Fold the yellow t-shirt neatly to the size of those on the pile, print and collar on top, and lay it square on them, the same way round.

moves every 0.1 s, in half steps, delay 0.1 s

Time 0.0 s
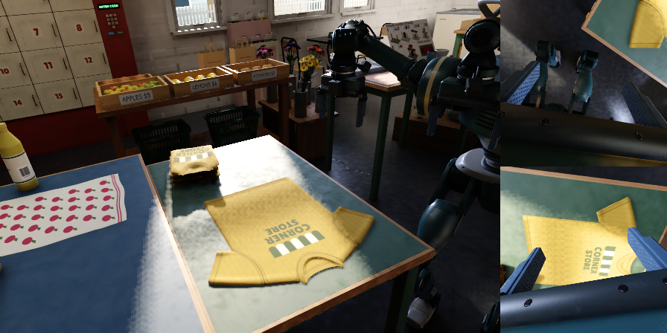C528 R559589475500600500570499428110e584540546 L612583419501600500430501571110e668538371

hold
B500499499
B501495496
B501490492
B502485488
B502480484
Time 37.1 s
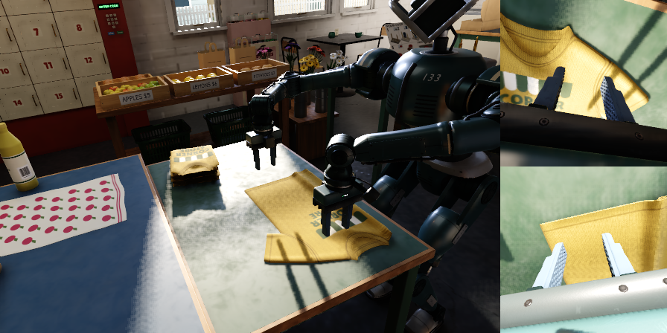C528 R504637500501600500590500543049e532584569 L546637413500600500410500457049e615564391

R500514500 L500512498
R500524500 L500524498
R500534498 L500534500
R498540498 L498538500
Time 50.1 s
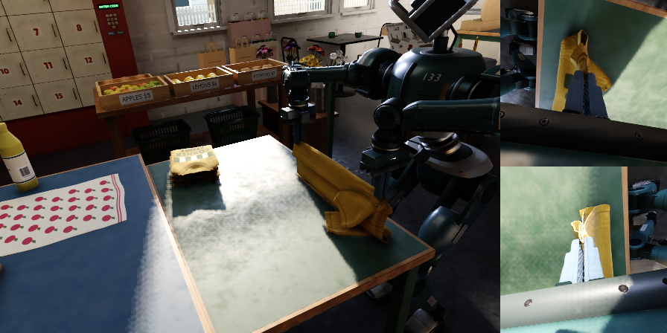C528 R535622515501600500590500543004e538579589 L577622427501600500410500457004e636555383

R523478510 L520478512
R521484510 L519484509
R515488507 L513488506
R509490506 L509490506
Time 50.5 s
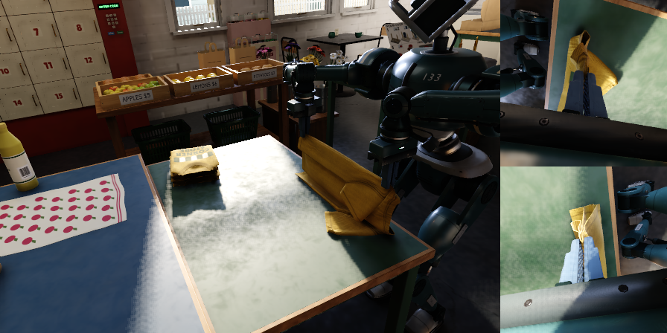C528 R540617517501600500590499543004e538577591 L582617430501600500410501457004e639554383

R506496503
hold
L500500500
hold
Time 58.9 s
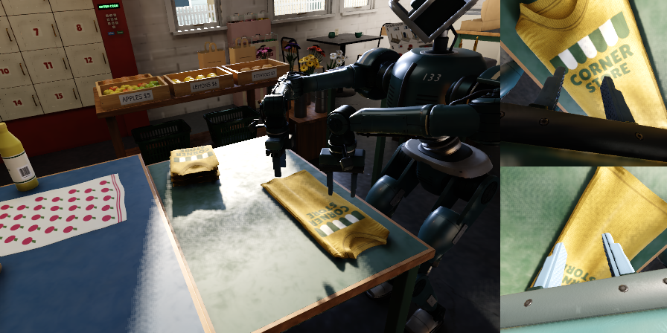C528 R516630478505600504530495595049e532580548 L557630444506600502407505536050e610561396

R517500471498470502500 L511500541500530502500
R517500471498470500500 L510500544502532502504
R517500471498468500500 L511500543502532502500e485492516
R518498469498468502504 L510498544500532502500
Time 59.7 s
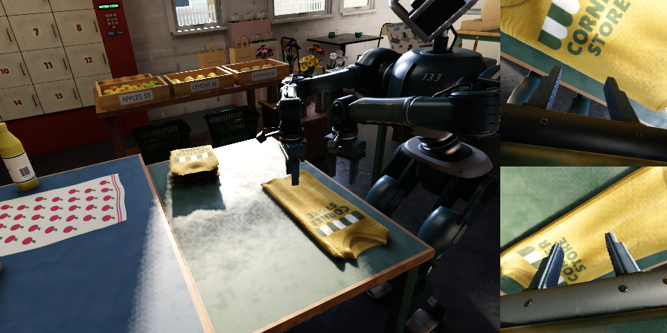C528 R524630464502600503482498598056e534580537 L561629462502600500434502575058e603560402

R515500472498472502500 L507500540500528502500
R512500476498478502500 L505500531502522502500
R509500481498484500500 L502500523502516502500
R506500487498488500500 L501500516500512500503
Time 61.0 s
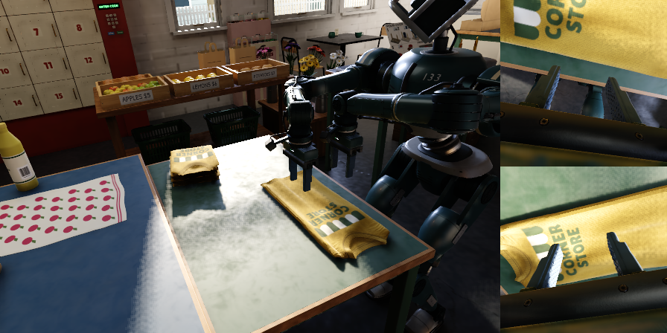C528 R528630456500600500457500590060e536580530 L563629473500600500456500590061e598560408

R496526501 L500524500
R496532501e500508500 L500532500
R496536499 L500536500
R494536499 L500536500
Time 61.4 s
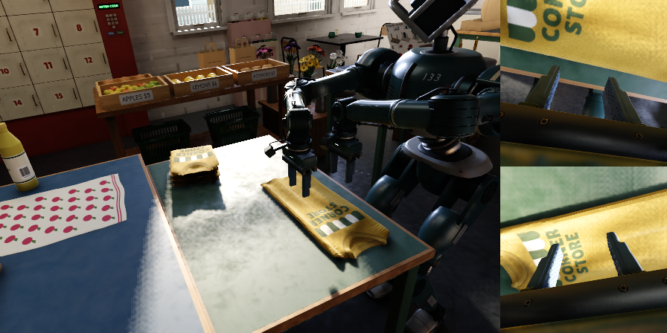C528 R527636456500600501457500590060e536582531 L563635473500600500456500590061e598563408

R496536499 L500534502
R496534499 L498536500
R496534499 L498536500
R494536499 L500536500
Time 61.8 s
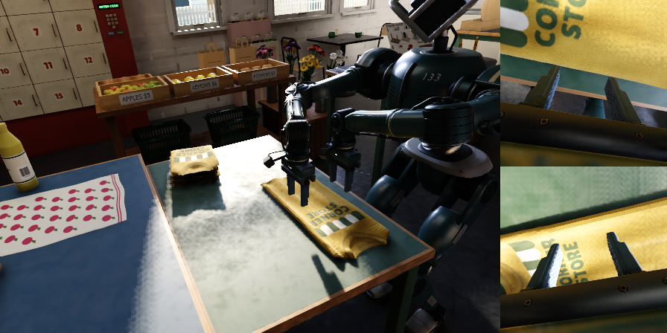C528 R526643456500600501457499590060e537585530 L563643473500600500456500590061e597567409

R496536501 L500534500
R496532501 L500532500
R496526499 L500526500
R498518500 L500518500
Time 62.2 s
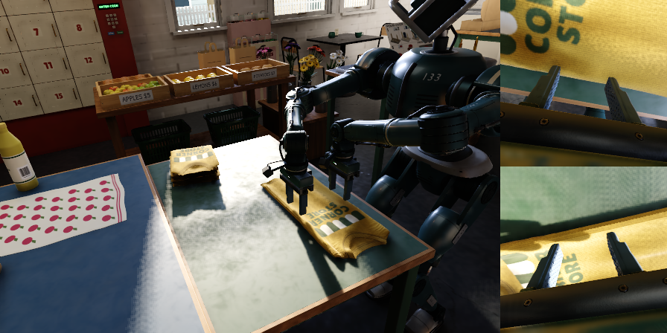C528 R525650456500600501457500590060e537589530 L563650473500600500456500590061e596571409

R498508500 L500508500
hold
R500500500 L500500500
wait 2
R500504500 L500504500
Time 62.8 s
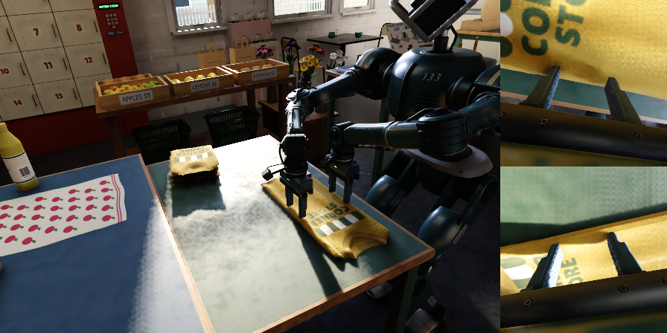C528 R525653456500600501457500590060e538591530 L563652473500600500456500590061e595573410

R500506500 L500506500
R500508500 L500506500
R500508500 L500506500
R500508500 L500508500
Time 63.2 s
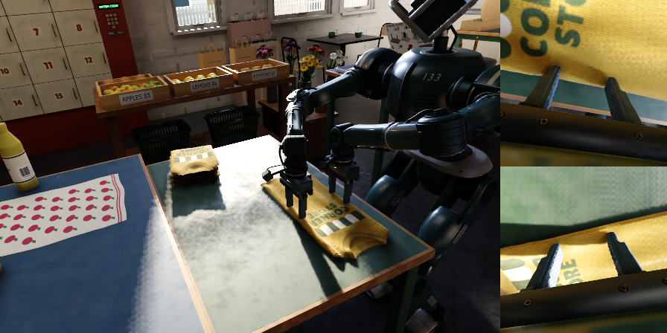C528 R525653456500600501457500590060e538591530 L563653473500600500456500590061e595573410

R500508500 L500508500
R500508500 L500506500500500500497
R500508500 L500506500500500500496
R500508500 L500508500
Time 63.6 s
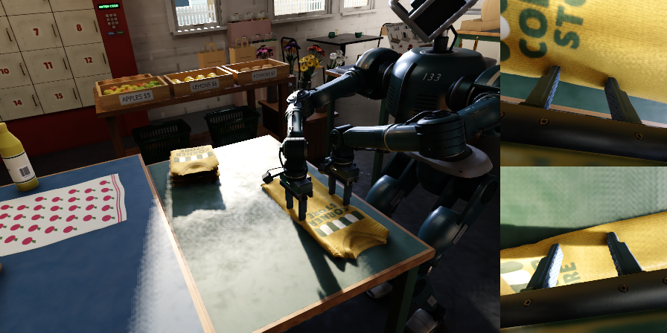C528 R525655456500600501457500590060e538592529 L563655473500600500456500590058e595574410

R500508500500500500496 L500508500500500500497
R500510498 L502506498
R503508496500500500492 L503506496500500500497
R503508496 L503506494
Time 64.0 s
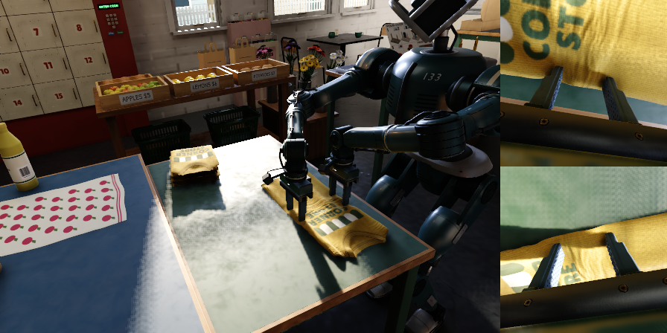C528 R525656456500600500457500590056e538592529 L563655473500600500456500590054e595575410

R503508496500500498496 L503506494500500498496
R503508494 L503508494
R503508494500500500495 L503506494500500500495
R503508494 L503506492
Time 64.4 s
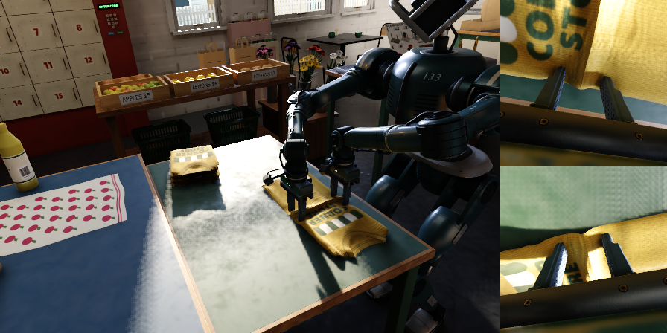C528 R525656455500600501457500590047e539592528 L563655472500600500456500590047e596575409

R503508496500500500496 L503508492500500500496
R503508496 L503506492
R503508496500500498495 L501506492500500498495
R503508494 L501508492
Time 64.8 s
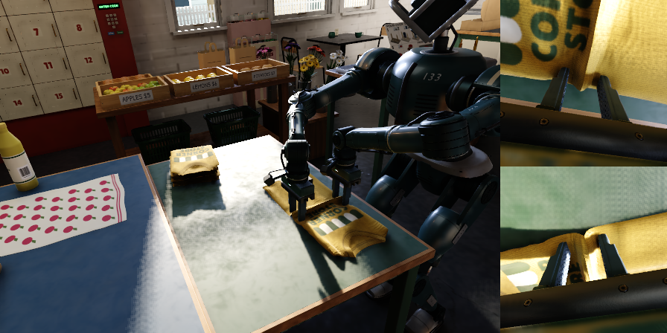C528 R526656454499600500457499590039e539593528 L564655472499600500457499590039e596574408

R503508494500500500496 L503506494500500500496
R503508494 L503506492
R503508496500500498495 L503508492500500498495
R503508494 L503508492
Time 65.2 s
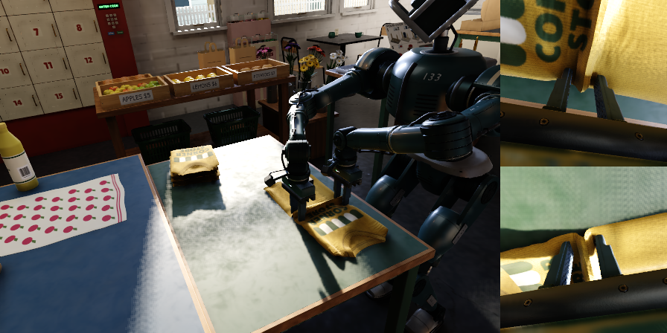C528 R526656453500600500457499590031e540593527 L564655471499600500457499590030e597574407

R503508494500500500495 L503506494500498498495
R503508494 L503506492
R503508496500500500495 L503508492500500500495
R503508496
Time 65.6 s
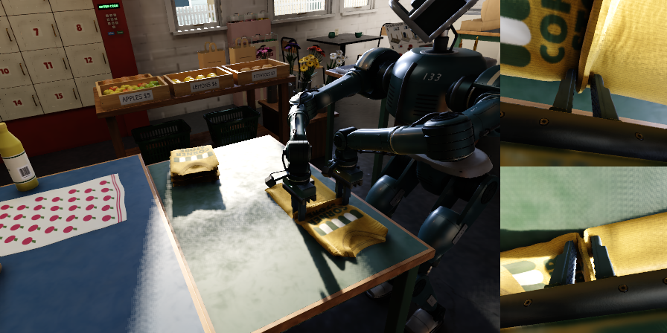C528 R527656452500600500457499590022e540593525 L565655470500600501456500590021e598574407

R503510496500500498496 L503506494498500500495
R503508494 L503506492
R503508494500500500495 L503508492500500498496
R503508494 L503508492
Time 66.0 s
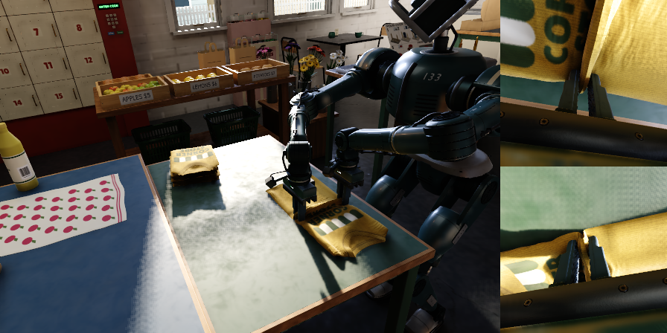C528 R527656451500600500457500590014e541593525 L565655469499600500457500590014e598574406

R503508496500500500495 L503508492500500498496
R503508496
R503510496 L503506494
hold
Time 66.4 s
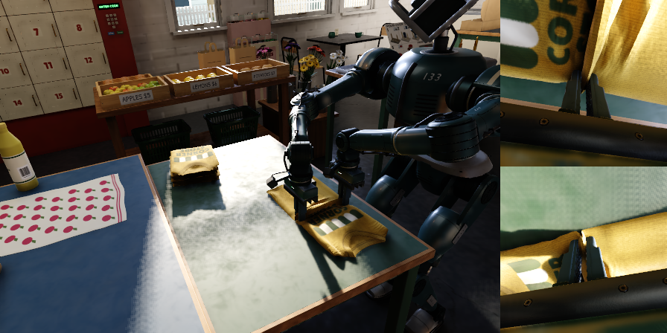C528 R528656451500600500457500590009e541593524 L565655468500600501457499590009e599574405

R500508498
L501508496
hold
R500508500
hold
hold
hold
hold
hold
R500510500
hold
R500508500
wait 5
R500510500
hold
R500508500
hold
hold
hold
hold
R500510500
hold
R500508500
hold
hold
hold
hold
R500510500
hold
R500508500
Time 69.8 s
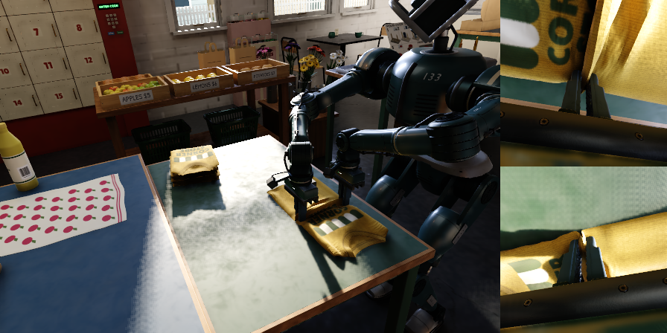C528 R528656450500600500457500590009e541593524 L566655468500600501457499590009e599574405

hold
hold
hold
R500510500
hold
R500508500
hold
hold
hold
R500510500
hold
R500508500
hold
hold
hold
R500510500
hold
hold
R500508500
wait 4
R500504498 L503502494
R503500494500500498500 L503498492
R503492492 L506492491
R504484490 L506484489498498500500
R506478487 L506478487
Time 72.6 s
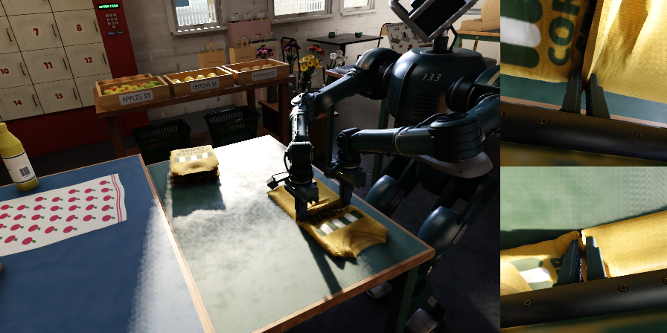C528 R528655449500600501457500590008e541592523 L566654466500600500457500590008e600573404

R507474485 L507474485
R507470483 L509470483
R507466481498500500500 L511468482498500500500
R510466479 L512466480496500497500
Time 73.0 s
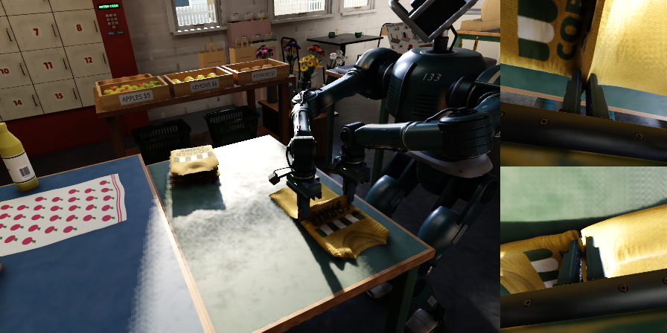C528 R529650447500600500457500590008e542590520 L568649464500600500456500590008e603570401

R510466479498500498500 L510468479
R510466479496500497500 L510468479496500499500
R512466478 L512466480
R512468480498500500500 L510466477496500497500
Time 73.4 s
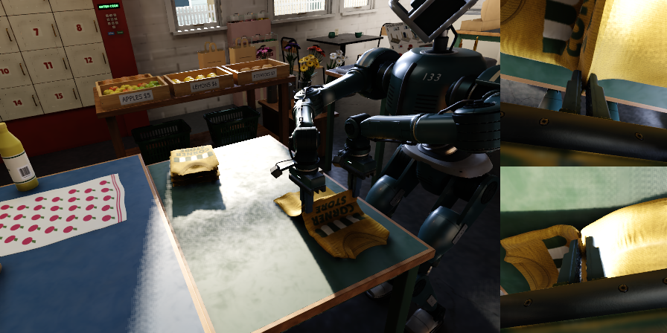C528 R532642442502600498457502590008e544586517 L570641459501600497456503590008e607565398

R510466477496500499500 L510466477
R510464479 L510466479
R510466479498500498500 L509466481496500497500
R510466479496498497500 L509466481
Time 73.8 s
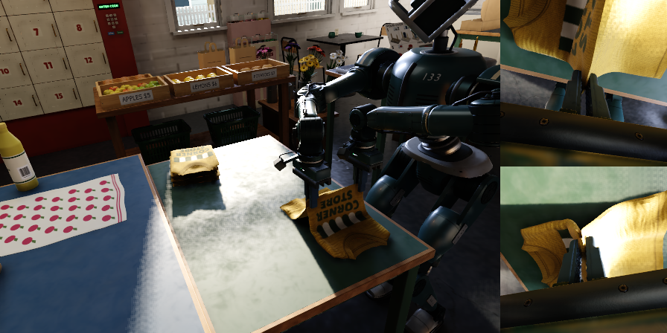C528 R534635437502600496457504590008e545582513 L572634454502600496456505590008e611561395

R509466483 L509466485
R509464485496500499500 L507464485496500499500
R507462485 L506464487494500497500e510474500
R504462487496500497500 L506462487494500497500e510474502
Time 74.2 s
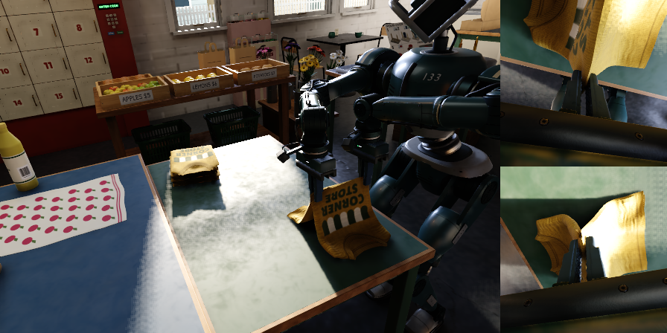C528 R536626433503600494457507590008e547579510 L574626450503600494456507590008e615557393

R506462489494500497500 L506462487494500497500e513476498
R506462489494500497500 L506462489
R504462489494500497500 L506462491494500497500
R506460489 L506462491494500497500
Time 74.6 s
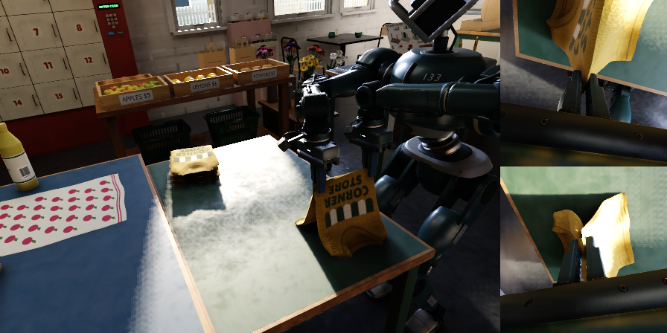C528 R537618430505599491457511590008e549574508 L576617448505599490457511589008e617552393

R506462491496500499500 L504462490494500497500
R504464490494500497500e504478499 L504464490
R503468494494500497500e500480498 L503468494496500497500
R503472494e504486499 L503472496496500497500
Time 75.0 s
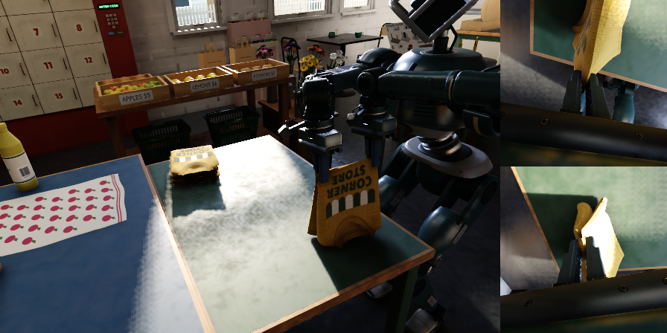C528 R538609428507599487457515589008e550570507 L577609445507599486457515589008e619548394

R501478496498500500500e505486497 L503478496496500499500
R500484498498500498500 L503484496
R500488498 L500488498
R500492498498500500500
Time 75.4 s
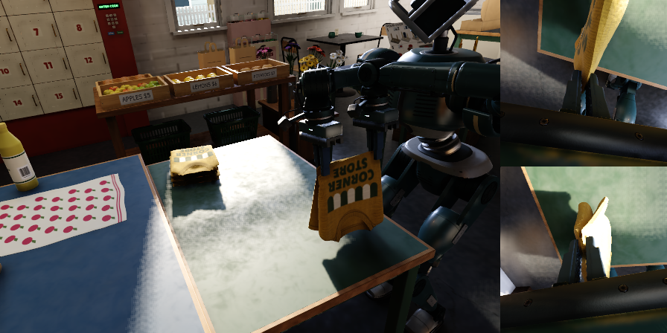C528 R538604427508599485457517589008e551567507 L577604445508598484457518589008e620546394

L500498500
hold
hold
hold
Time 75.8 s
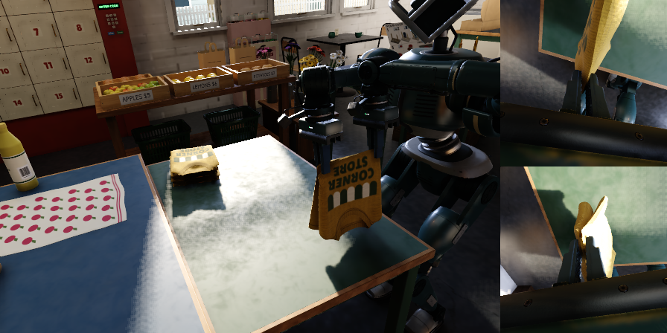C528 R538603427508598484457518589008e551566507 L577603444508598484457518589008e620545394

hold
hold
hold
hold
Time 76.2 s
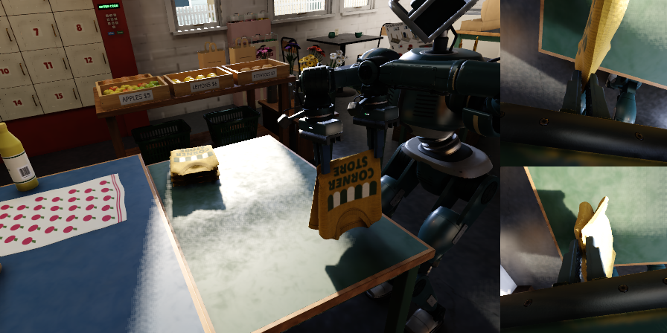C528 R538603427508598484457518589008e551566507 L577603444508598484457518589008e620545394

hold
hold
hold
hold
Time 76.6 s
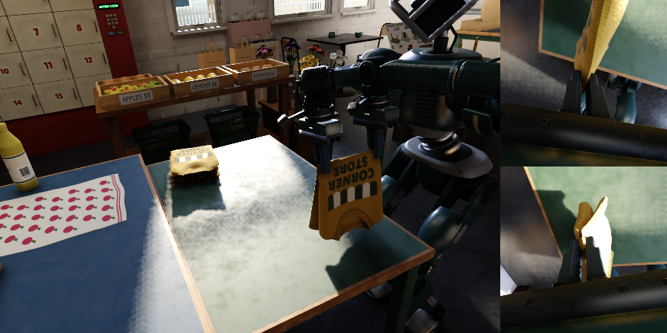C528 R538603427508598484457518589008e551566507 L577603444508598484457518589008e620545394

hold
hold
hold
hold
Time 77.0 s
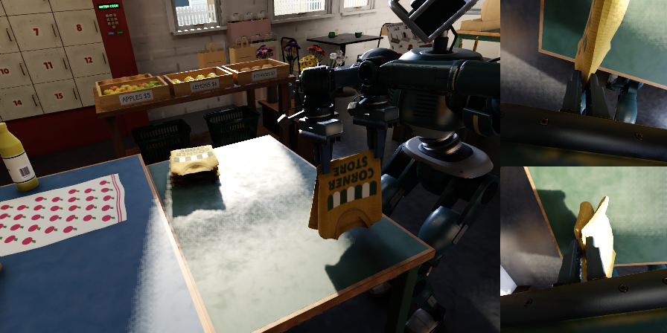C528 R538603427508598484457518589008e551566507 L577603444508598484457518589008e620545394

hold
hold
hold
B496500500
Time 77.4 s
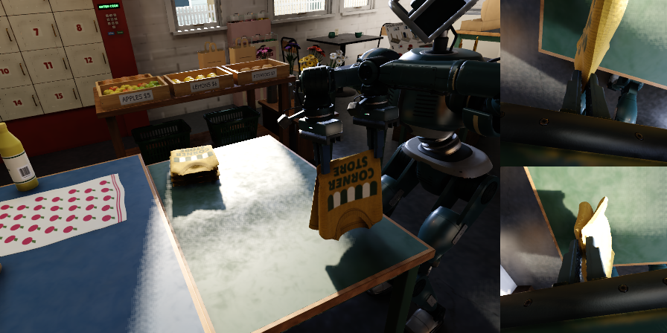C528 R538603427508598484457518589008e551566507 L577603444508598484457518589008e620545394

B485500500
B470500500
B459500500
B458500500
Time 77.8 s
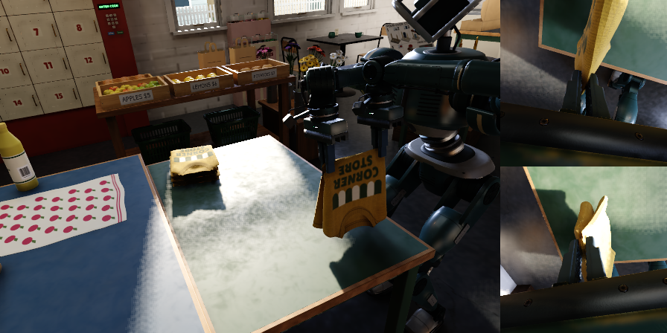C528 R544604429508598485458518589008e556566509 L582603447508598484457518589008e625545397

B466500500
R498502500 B482500500
hold
hold
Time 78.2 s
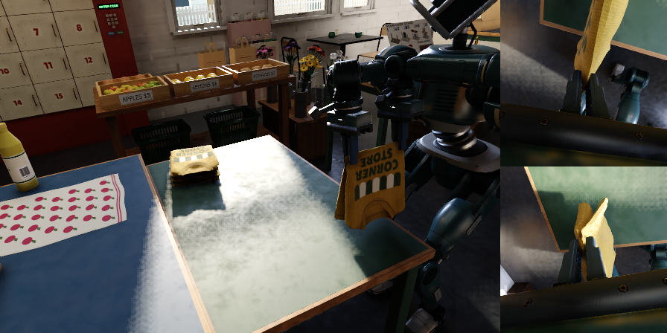C528 R558603436508598484457518589008e569566516 L596603454507598484457518589008e639545404

hold
hold
hold
hold
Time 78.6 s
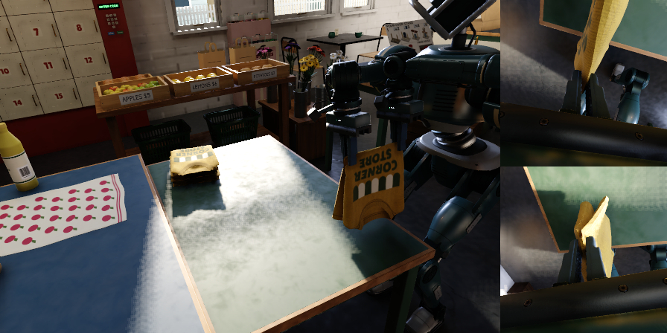C528 R557603436508598484457518589008e569567516 L595603453508598484457518589008e638545403

hold
hold
hold
hold
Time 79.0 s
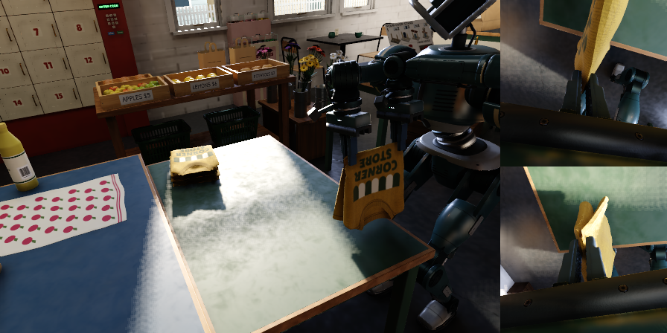C528 R557603436508598484457518589008e569567516 L595603453508598484457518589008e638545403

hold
hold
hold
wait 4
R497502504 L497502504
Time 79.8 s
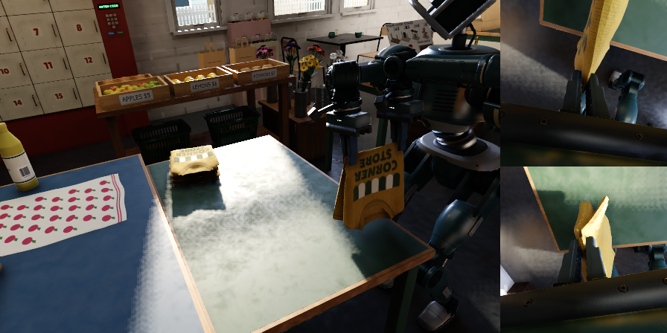C528 R557603436508598484457518589008e569567516 L595603453508598484457518589008e638545403

R497506508 L497506508
R494510513498500500500 L494510511498500500500
R493512515 L494514513
R491514519498500500500 L491516519
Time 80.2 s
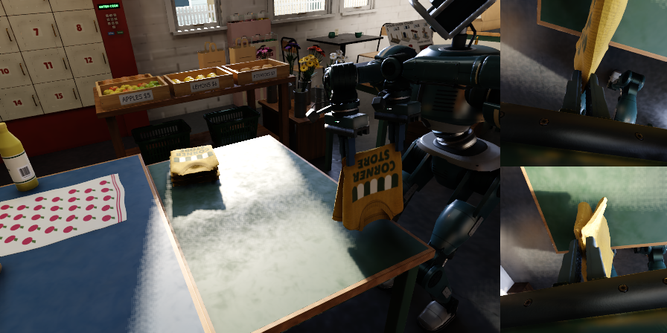C528 R556605438508598484457518589008e567568518 L594605455508598484457518588008e636545404

R488516522498500500500 L490518523498500500500
R485520526496500499500 L487520526
R485522530 L487522530498502498500
R485522530498500498500 L487524530496502497500
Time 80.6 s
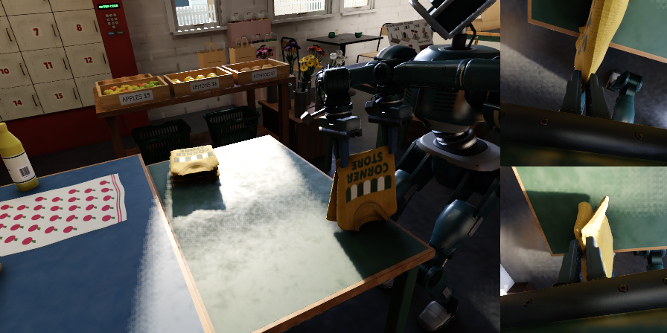C528 R553609443508598482457520588008e562572524 L592609460508598482457519588008e631546408

R485522530498500498500 L485524530
R487524530 L485522530498500500500
R485524530496500499500 L485524530
R485524528 L487524530498500500500
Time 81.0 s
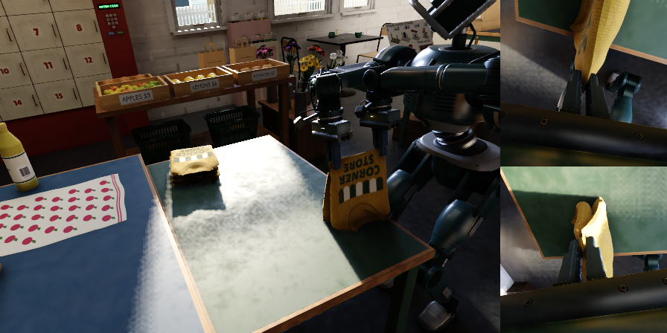C528 R550614449509598481458522588008e558576532 L589614467509598480458522588008e624548414

R485524528498500498500 L487524530496500499500
R487524528496500497500 L487524528496500497500e472504534
R487524528 L487526528496500497500
R487524530496500497500 L487524530
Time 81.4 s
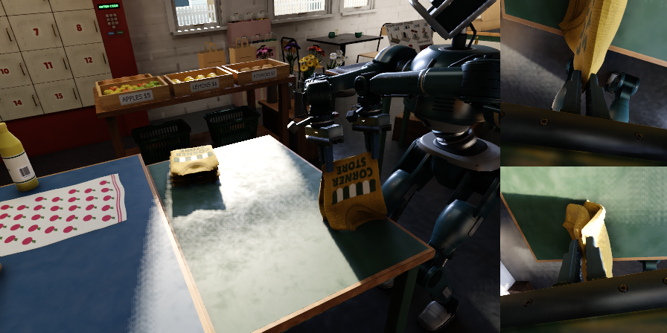C528 R547620456511597478458525587008e554581539 L586619473511597478458525587008e617550421

R485524528 L487524528498500500500
R485526528496500499500e490512533 L485526528496500499500
R487526528496500499500 L487526528
R487524528496500497500 L487524528496500497500
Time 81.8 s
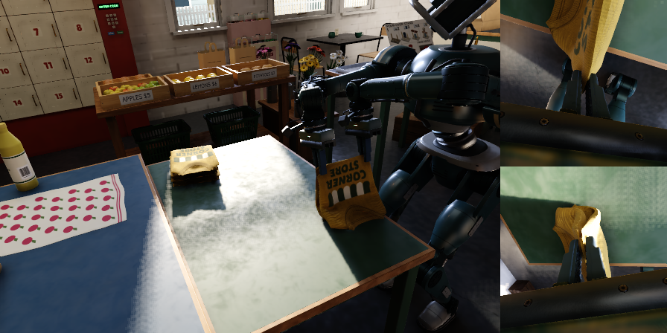C528 R544625462512596476458527587008e552585547 L583625480511596475458527587008e612553428

R487524526496500497500 L487526528
R485526528 L487528528496500499500
R485526528496500499500 L487526528496500499500
R487526526 L487526528
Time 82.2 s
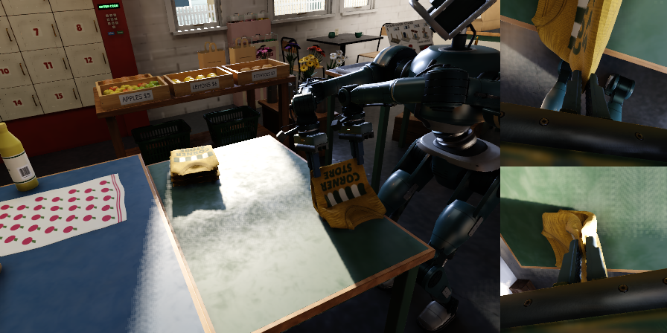C528 R541631468513596473459529586008e551589554 L580631486513595473459530586008e607557436

R487526526496500497500 L487526526498500498500
R487526526496500497500 L487526526496500497500
R487528528496500497500 L487528528496500499500
R485528526 L487528528496500499500
